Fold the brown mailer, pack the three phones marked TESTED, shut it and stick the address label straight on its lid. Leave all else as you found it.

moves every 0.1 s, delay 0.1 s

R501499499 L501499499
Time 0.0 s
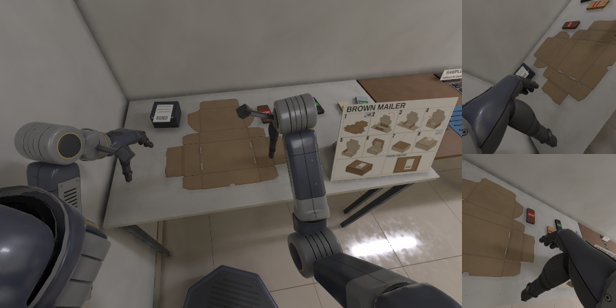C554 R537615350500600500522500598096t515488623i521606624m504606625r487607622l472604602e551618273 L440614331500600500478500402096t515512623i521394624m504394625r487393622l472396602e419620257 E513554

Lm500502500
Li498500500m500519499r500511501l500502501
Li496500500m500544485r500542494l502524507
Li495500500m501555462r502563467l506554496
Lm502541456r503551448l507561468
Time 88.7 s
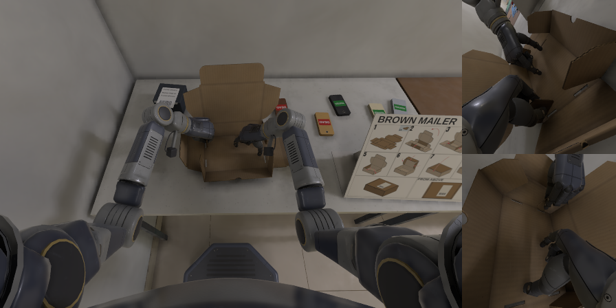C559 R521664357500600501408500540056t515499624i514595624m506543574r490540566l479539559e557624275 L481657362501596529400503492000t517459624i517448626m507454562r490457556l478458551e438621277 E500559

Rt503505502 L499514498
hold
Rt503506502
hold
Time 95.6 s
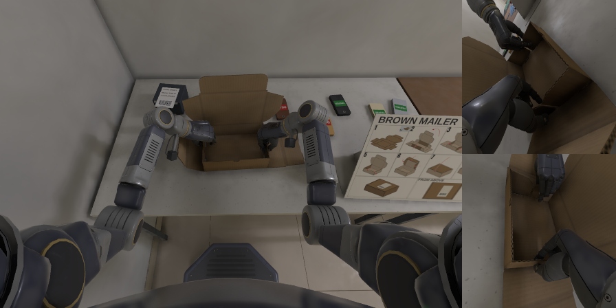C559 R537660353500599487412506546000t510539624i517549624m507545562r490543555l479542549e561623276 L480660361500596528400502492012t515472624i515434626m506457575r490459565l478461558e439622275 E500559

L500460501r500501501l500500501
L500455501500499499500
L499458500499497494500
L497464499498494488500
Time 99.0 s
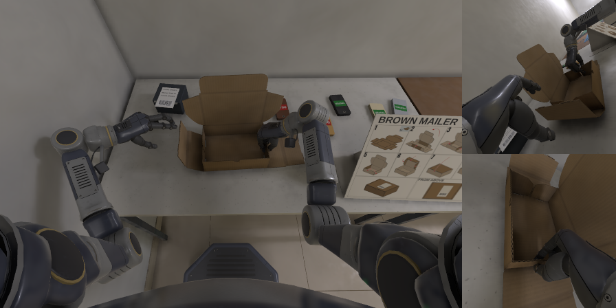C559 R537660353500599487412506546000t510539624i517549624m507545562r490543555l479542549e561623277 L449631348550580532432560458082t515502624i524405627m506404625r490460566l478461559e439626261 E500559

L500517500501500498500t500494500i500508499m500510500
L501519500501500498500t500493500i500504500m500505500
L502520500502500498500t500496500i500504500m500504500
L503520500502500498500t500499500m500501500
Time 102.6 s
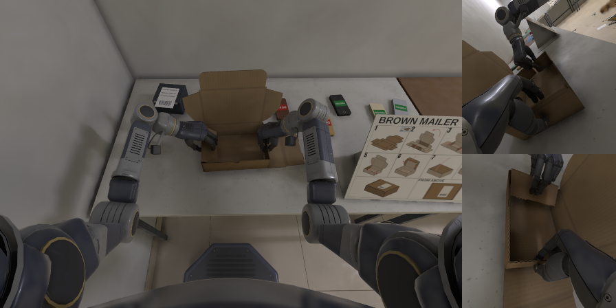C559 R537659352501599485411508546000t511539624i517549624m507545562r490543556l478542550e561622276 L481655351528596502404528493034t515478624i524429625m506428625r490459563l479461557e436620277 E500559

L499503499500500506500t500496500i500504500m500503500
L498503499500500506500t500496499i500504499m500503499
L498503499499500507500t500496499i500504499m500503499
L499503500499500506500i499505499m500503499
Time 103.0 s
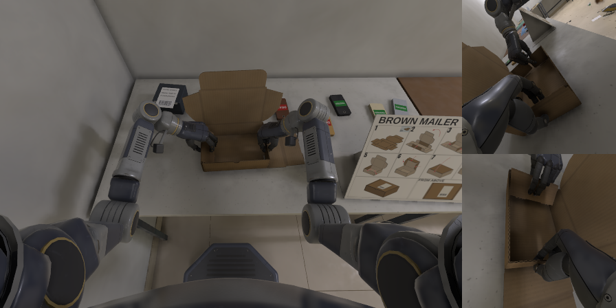C559 R537659352501599485411507546000t511539624i517549624m507545562r490543556l478542550e561622276 L480656351519598502402519493027t515474624i524432625m506431624r490459563l479461557e436620277 E500559

L498503500500500505500m500503500
hold
L498502499500500501500t500498500i500502500
L498505499
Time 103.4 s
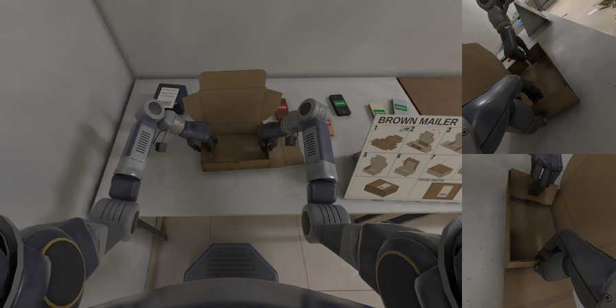C559 R537659352500599485411507546000t511539624i517549624m507545562r490543556l478542550e560622277 L480656351513599501401513493024t515472623i523433625m506432625r490459563l479461557e436620278 E500559

L497510499499500499500t500497500i500503500
L497515499499500498500i500504500m500502500
L496519499499500498500
L495520499498499498500t500495499i499504499m500503499
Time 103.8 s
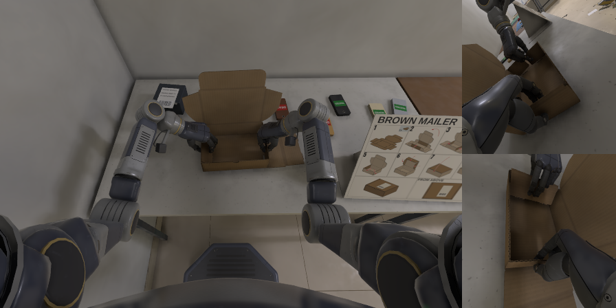C559 R537659353500599485411507546000t510539624i517549624m507545562r490543556l478542550e560622277 L480657352514599503401514494023t515472624i524434625m506433625r490458559l479461557e436620279 E500559

L494520498t500493499i499505499m500503499
L494519498t500491498m500504499r500502504l500500499
Lt501490498i499505499
hold
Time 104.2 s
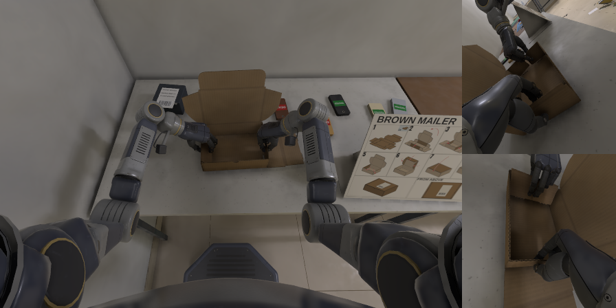C559 R537659353500599485411507546000t510539624i517549624m507545562r490543556l478542550e560622278 L480658353514599504401515495022t515472624i523435625m506435624r490457558l478461557e436620279 E500559

Lt501488497i499506499m500504499
L493516498496499495500
L492511498496499490500t501486496i499507498m500505498r500502503l501499499
L491507498497498486500
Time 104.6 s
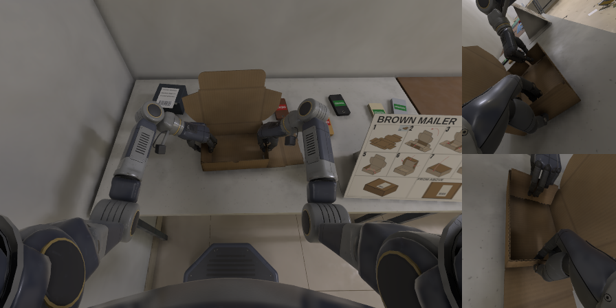C559 R537659353500599485411507546000t510539624i517549624m507545562r490543556l478542550e560622278 L480657353517598504402517496022t516472624i523435625m506436624r490456559l478461556e435620279 E500559

L491503498497498485500t501483496i499508498m499506498
L494502498497499487500t501481495i499509498m499506498
Lt502480494i499509497m500507498l500500499
L498503498t502479493i499511496m500509497r500502500
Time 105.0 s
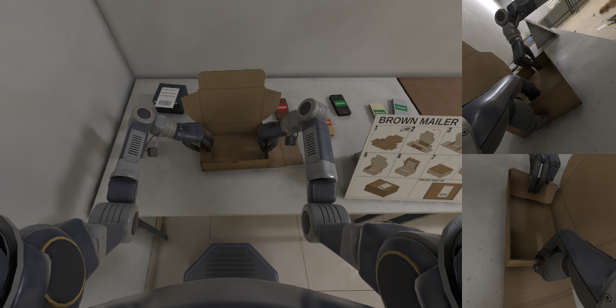C559 R537659352500599485411508546000t511539624i517549624m507545562r490543556l478542550e561622277 L479656352532595504406533495019t515471624i523437625m506437624r490456560l479460555e436620277 E500559

Lt502478493i499512497
Lt502476492i499511497m499509497
Lt502475491i499511496m499509496
Lt503473491i498512496m500510496l500500499
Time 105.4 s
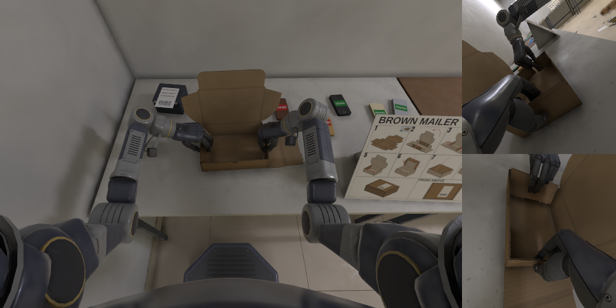C559 R537659352500599485411508546000t511539624i517549624m507545562r490543556l478542550e561622277 L479656351533594504406533495017t515471624i523438625m506439624r490457560l479460555e436620276 E500559

Lt503472490i498513495m500511495r500502499
L498504498499499495500
L497503498499499490500t503471489i498514495m499512495
L496503498499500486500t503470488m499512494
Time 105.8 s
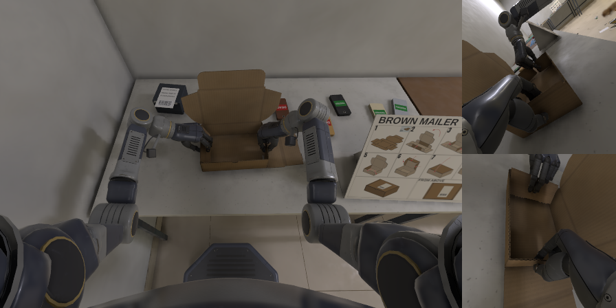C559 R537659352500599485411508546000t511539624i517549624m507545562r490543556l478542550e561622277 L479656351536593504407537495017t515470624i523439625m507439625r489457559l478460554e436621276 E500559

L496503498499500484500t504469487i498515494m499513493r500501499l501499499
L497503498499499487500
L499503498499499493500t504468486i498517493m499515492
hold
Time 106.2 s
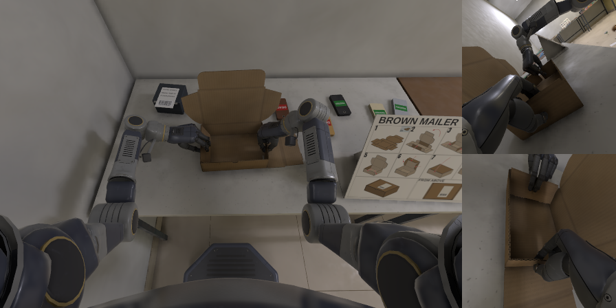C559 R537659352501599485411508546000t511539624i517549624m507545562r490543556l478542550e561622277 L478656351551586504414552495016t515469624i523438625m506438625r489457559l479459553e436620276 E500559

Lt504467486i497518493m499516492
Lt505466485m499517491
Lt505465484i497519492l500500499
hold
L500503498499500495500t505464483i498520492m498518490r500500498
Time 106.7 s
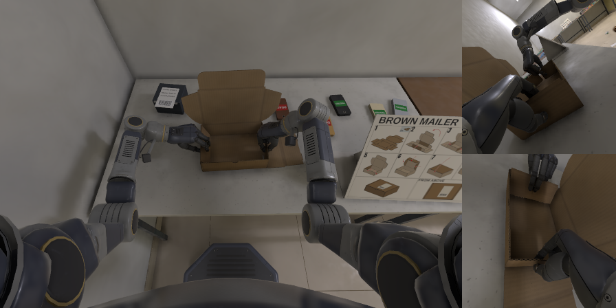C559 R537659352501599485411508546000t511539624i517549624m507545562r490543556l478542550e561622277 L478656351551586505415552495015t515469624i523438625m507438625r489457559l478459553e436620276 E500559

L499503498499500489500t506463482i497521491m498519489
L498502498499500488500
Lt506462481i497522490m500520488l500499499
Lt507462481i498524490m501522488
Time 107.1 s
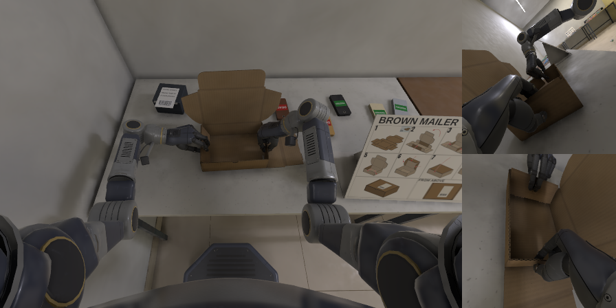C559 R537659352501599485411508546000t511539624i517549624m507545562r490543556l478542550e561622277 L478656351560580505420560496015t514467623i522437626m504438625r489456559l478459552e436620277 E500559

L501501499499499497500
Lt507461480i494524489m504522487r500500498
hold
hold
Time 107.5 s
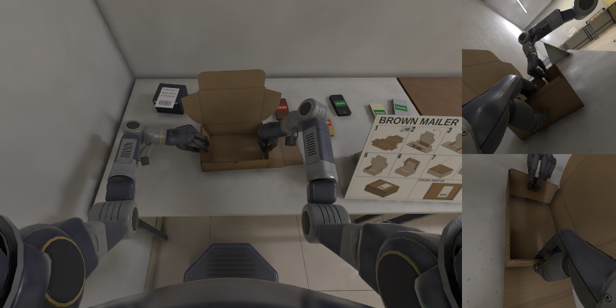C559 R537659352501599485411508546000t511539624i517549624m507545562r490543556l478542550e561622276 L478657351560580505420560495013t517467623i528439626m507438625r489457557l478458551e436620277 E500559

Li491525488r500500499
Rt506522491
L502500498499501502500
L503500498499501508500e496500499
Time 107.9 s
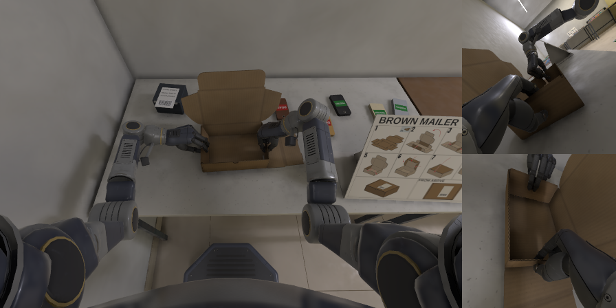C559 R537659352501599485411508546000t511539624i517549624m507545562r490543556l478542550e561622276 L478657351560580505420560494012t517466623i525439626m509439625r489457557l478458551e436620277 E500559

L505500499499500513500
L505500499498500515500
L505500499498501516500i495520490m497518489
L505501499498501516500
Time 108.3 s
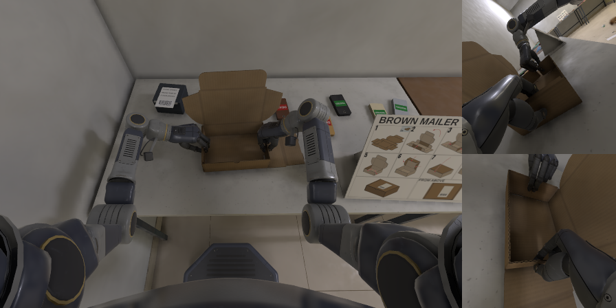C559 R537659352501599485411508546000t510539624i517549624m507545562r490543556l478542550e561622277 L478657351542591504409542493004t517462622i524443624m508443624r490457555l478458551e436621276 E500559

L505502498498501516500
L505503498497501517500i489519490m502517489
L504507498496502514500
L503511498
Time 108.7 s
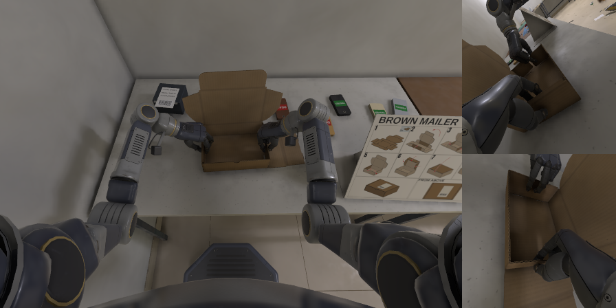C559 R537659352501599485411507546000t510539624i517549624m507545562r490543556l478542550e561622277 L479657352519598503402519493003t518463623i528445623m505445622r490457555l478458551e435620276 E500559

L502516497498501502500t503465480m499513492
L501521497t503464478i494514493m498512493r500500501
L501524497
hold
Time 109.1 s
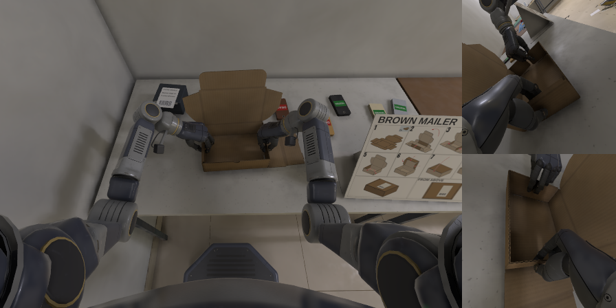C559 R537659353501599485411507546000t510540623i517549624m507545562r490543556l478542550e561622278 L479657353516599504402516494003t518463622i526445623m506445621r490456555l478458551e435620279 E500559

hold
hold
hold
L500518497496499493500
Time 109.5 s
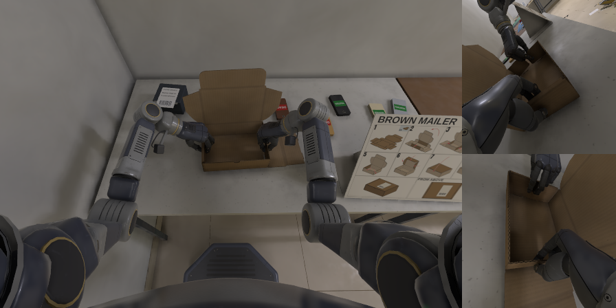C559 R537659353501599485411507546000t510540623i517549624m507545562r490543556l478542550e561622278 L479658353516599504401516495003t518462622i526444623m505444622r490456555l478458551e435620279 E500559

L499514497497500485500
L498511497498500482500
R500502500 L498507497498499481500
L498503497498499480500
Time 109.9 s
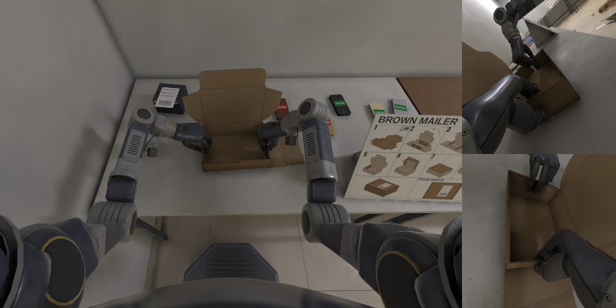C559 R537659353501599485411507546000t510540623i517549624m507545562r490543556l478542550e561622278 L478657352534594504406534496003t518462621i526444624m505443623r489455558l478458551e435620278 E500559

L498500497498499481500
L499499498499499488500t503467482i494518492m500516491r500501498
L500498498
Li495520491m502516490
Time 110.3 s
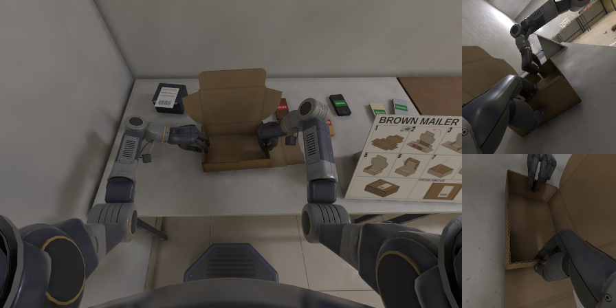C559 R537659352501599485411507546000t510540623i517549624m507545562r490543556l478542550e561622276 L478657351551586504414551495004t516461621i522441624m501442624r490456557l478458551e436620276 E500559

hold
hold
Li504521491
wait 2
L501497499
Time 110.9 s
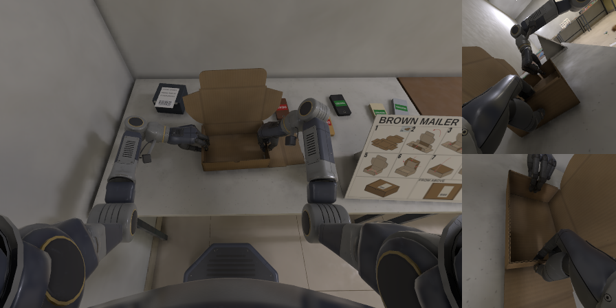C559 R537659352501599485411507546000t510540623i517549624m507545562r490543556l478542550e561622276 L478657351551586504414551495004t513461621i517441624m501442624r489456557l478458551e436620276 E500559

hold
hold
hold
L499498498500500491500
L498498498500500486500
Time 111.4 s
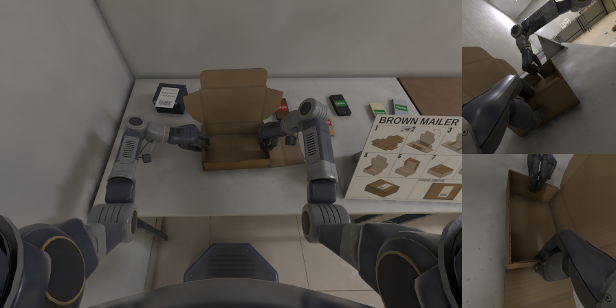C559 R537659352501599485411507546000t510540623i517549624m507545562r490543556l478542550e561622276 L478657351551586504414551495004t513461621i517441624m501442624r489456557l478458551e436620276 E500559

L498498499500499489500
hold
Lt506467482i503524490
hold
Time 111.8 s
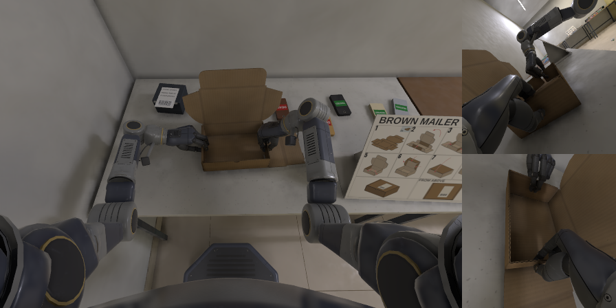C559 R537659352501599485411507546000t510540623i517549624m507545562r490543556l478542550e561622276 L478657351558581505419559494006t513462621i517439624m501442624r489456557l478458551e436620276 E500559

hold
Li500522491
hold
L500497497i497519492
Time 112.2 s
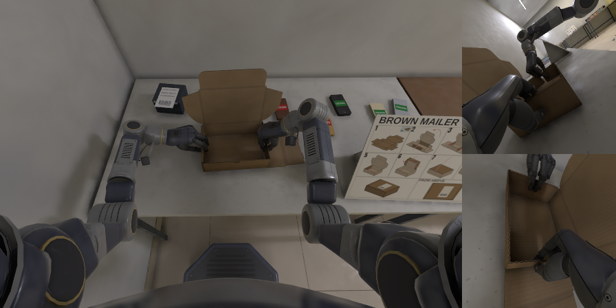C559 R537659352501599485411507546000t510540623i517549624m507545562r490543556l478542550e561622276 L478657351558581504419558493006t515462621i524440624m501442624r489456557l478458551e436620276 E500559

Lt501464481i492514495
hold
Lt503465481i495517493
Li496520492
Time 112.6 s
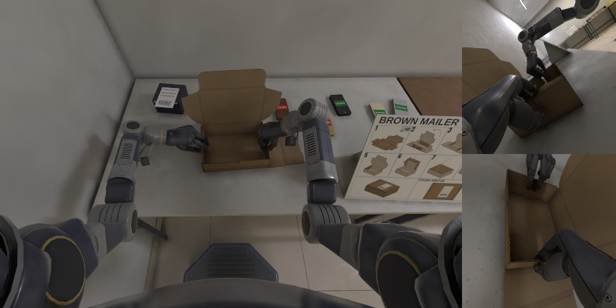C559 R537659352501599485411507546000t510540623i517549624m507545562r490543556l478542550e561622276 L478656350559581504420559493007t515463621i524440624m501443624r489456557l478458551e436620276 E500559

L501498499501501498500
L502497499500501504500
L503497499500501510500
L503499498500500513500
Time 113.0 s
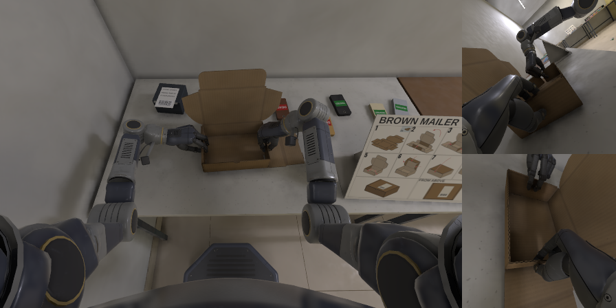C559 R537659352501599485411508546000t510540623i517549624m507545562r490543556l478542550e561622276 L478656351556583504417556494006t516463621i524441624m501443624r489456557l478458551e436620276 E500559

L504500498499500514500
L504500499499500515500i496516493m504516489
Rt508521492i504480490l500500501 L504499500500500515500e496497503
L504500500500500516500t504464481i496518493m504518490e496497505
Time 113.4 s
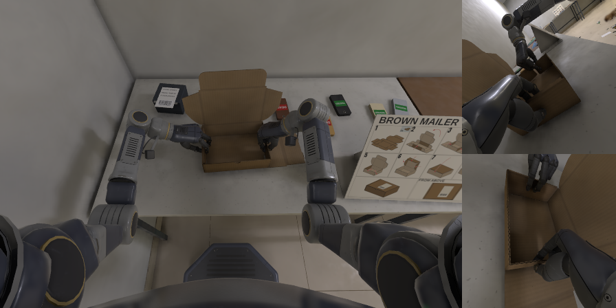C559 R537659352501599485411508546000t510540623i517549624m507545562r490543556l478542550e561622276 L479657350536593502407536493004t516462621i524443624m501443623r489456556l478458551e436621276 E500559

L504501500499500515500
L503505500499500509500
L501511499t503463479i498518492
L501516498
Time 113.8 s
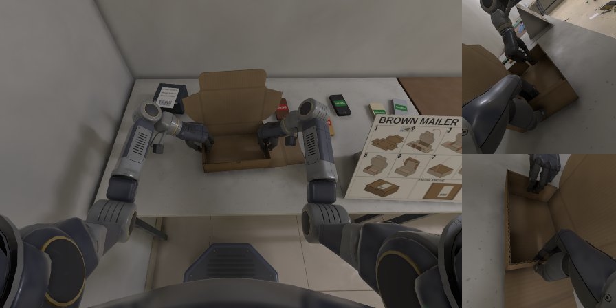C559 R537659352501599485411507546000t510540623i517549624m507545562r490543556l478542550e561622277 L479657351516599501402517494003t516462623i522444624m503444622r489456556l478458551e435620277 E500559

L501520498t505462478i497519491m502516493
L501520498
hold
Li492517492m499515492
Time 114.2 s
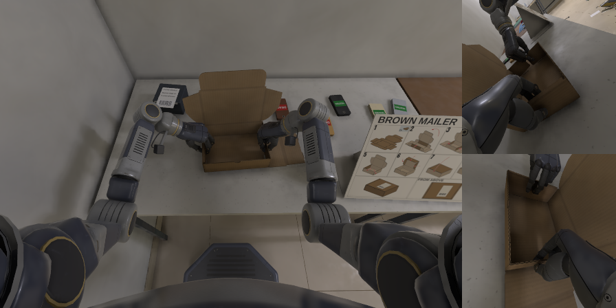C559 R537659353501599485411507546000t510540623i517550624m507545562r490543556l478542551e561622278 L479658353517599503402517494003t519463623i528445624m506445622r489456556l478458551e435620279 E500559

hold
hold
L501520496i496519491
L501520496497500501500
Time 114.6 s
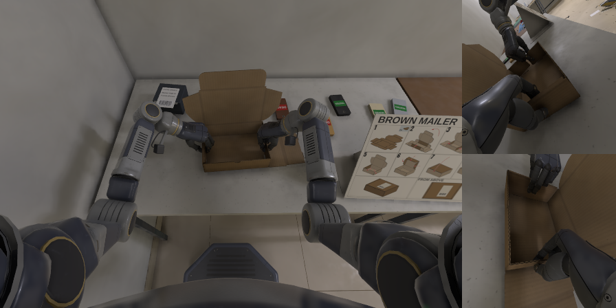C559 R537659353501599485411507546000t510540623i517549624m507545562r490543556l478542551e561622278 L479658353516599504402517494003t520462622i523444624m509445622r489456556l478458551e435620279 E500559

hold
L501520496t501471485i502516492m497512494
Lt500489496i502506497m499504498
Lt500501500i500499500m501500500
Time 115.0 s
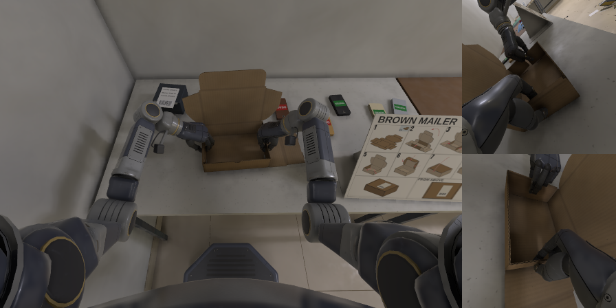C559 R537659353501599485411507546000t510540623i517550624m507545562r490543556l478542551e561622278 L479658353516599503401516494003t519462622i519445624m507444623r489456556l478458551e435620279 E500559

Lt500502500i498498500m502498500
Lt500502500i499497500m501496500r500500501
Lt500502499i499495500m502495500
Lt498512501i500485502m501487502r500501504l501502503
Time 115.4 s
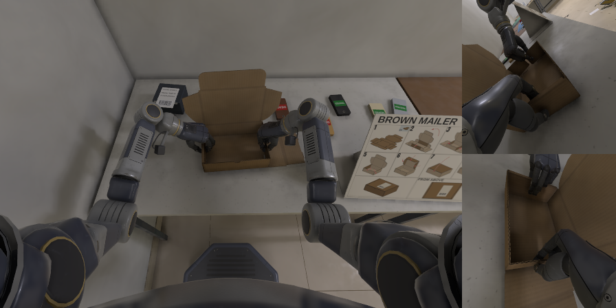C559 R537659353500599485411507546000t510540623i517549624m507545562r490543556l478542551e561622278 L479658353516599505401516494009t519467623i520443624m508442623r490456555l478458551e435620278 E500559

Lt496520501i502481501m500483502r500502509l500501503
Lt496517501i502484501r500502509l501502506
Lt498508501i502491500m499493501r500502510l500500504
Lt499501500i502497500r500501514l501500502
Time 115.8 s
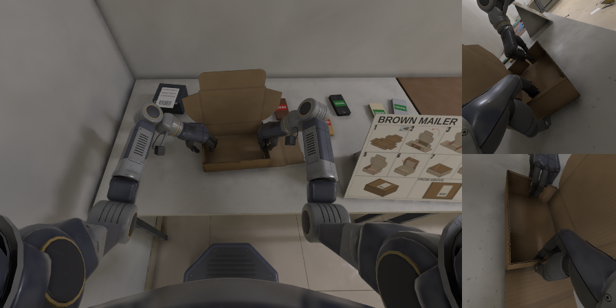C559 R537659353501599485411507546000t510540623i517550624m507545562r490543556l478542551e561622278 L479658353516599505402516494043t516484624i521426625m508425625r490458557l478460554e435620278 E500559

Li502499500m499499500r500501514l501500502
Lm499499500r500499514l501500502
Lr500498513
L503518496r500497513l500500501
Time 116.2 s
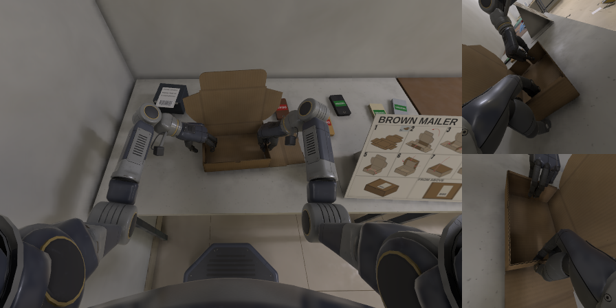C559 R537659353501599485411507546000t510540623i517550624m507545562r490543556l478542551e561622278 L479658353517598506402517493047t515485624i524423625m507423625r490462562l478460558e435620277 E500559

hold
L504517497l500501501
L504508497r499496512
L504496497r499496512
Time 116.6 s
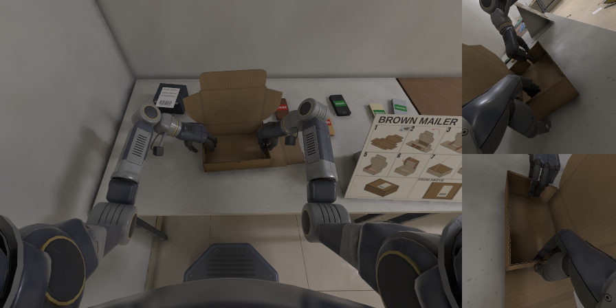C559 R537659353501599485411507546000t510540623i517549624m507545562r490543556l478542551e561622278 L479657353517598506402517493047t515485624i524423625m507422625r491461565l478461559e436620277 E500559

L504481497r499496510
L503467498r499498507
L500462498r500502495
L499467498r500503492
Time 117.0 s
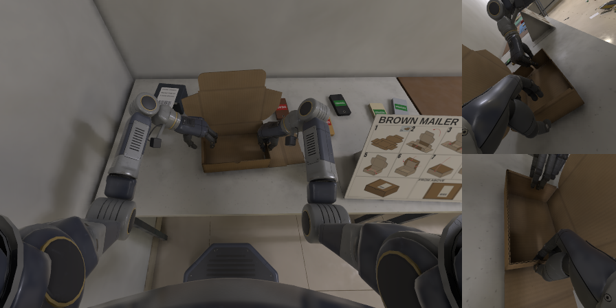C559 R537659352500599485411507546000t510540624i517549624m507545562r490543556l478542551e561622276 L479647351515599502401516493047t515485624i524423625m507422625r490458577l478461560e434619278 E500559

L499480499r501503493
Lr500500495
Rt509521492
Lr500500498
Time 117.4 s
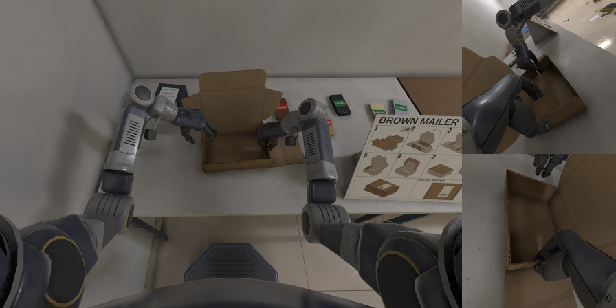C559 R537659352501599485411507546000t510540624i517549624m507545562r490543556l478542551e561622276 L479640350516599501401516493047t515485624i524423625m507422625r490460567l478461560e434617281 E500559

Lr500500499
hold
L500501499
L500502500
L500502500
hold
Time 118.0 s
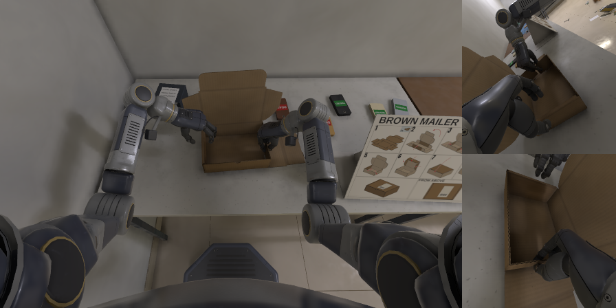C559 R537659352501599485411507546000t510540624i517549624m507545562r490543556l478542551e561622276 L479641351516599501401516493047t515485624i524423625m507422625r490460567l478461560e434617281 E500559

hold
Rt508518493i503483492 L500500499
Rt507507498i500498499m500499502
Rt503485503i498521504m500499505r500499502l500499501
Rt502468503i497545502m500499506r500498506
Rt502454500i497549499m500498507r500498508l501498504
Rt503463497i500533496m500499507r500499504l501498507
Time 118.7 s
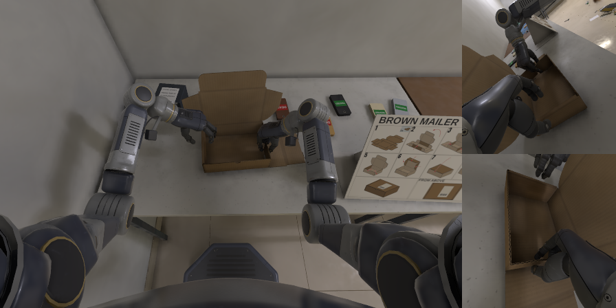C559 R537659352501599485411508546015t513527626i515570628m507544567r490542558l478541551e561622276 L479641351516599501401516493047t515485624i524423625m507422625r490460567l478461560e434617281 E500559

Ri501516496m500500503r500500502l501499507
Rt501490497m500500503r500500503l500500506
Rt500495499m499501504l500501505
Rr500500504l500500504
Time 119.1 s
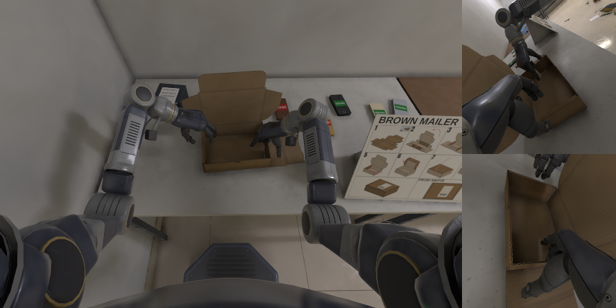C559 R537659352500599485411507546068t516490624i515603625m507543572r490541563l479539558e561622276 L479641351516599501401516493047t515485624i524423625m507422625r490460567l478461560e434618281 E500559

Rm500501505r500499504
hold
R500500499t500513501i500492501m500500501r500500501l500501499 L505500500500497500500t500507500i500492500m500492500
R500494499t500516501i500488501r500501499 L516500501499491502500t500516500i500483500m500484500
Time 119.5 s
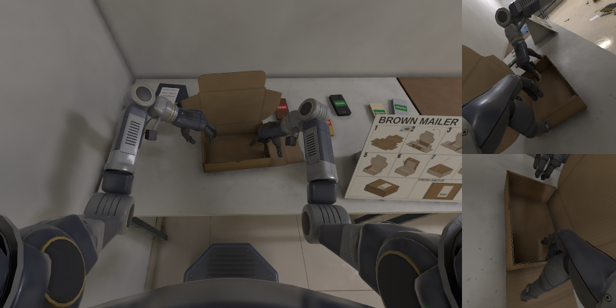C559 R537658352500599486411507546071t515487623i515604624m506544575r490539567l479538561e561622277 L479641351516599501401516493047t515485624i524423625m507422625r490460567l478461560e434617281 E500559

R500486499t500514499i500488501 L524500501499487504500m500485500
R501479499501501500500t500510493i500494498 L527500500499486504500t500510500
R504477497503502499500t501512485i500492489 L526503500499485503500i500497500
R507476496505503499500t500511485i500489484 L524508501499485503500
